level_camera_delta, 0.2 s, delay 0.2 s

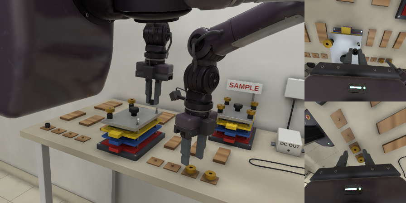R 123 304 562, 0 100 0, 76 0 65, 46. L 13 212 756, 0 100 0, 89 0 -46, 17. Base. Camera 354, 2 28 96, 100 -6 0

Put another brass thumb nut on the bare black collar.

R500522500 L516506507500500500483 B500500500
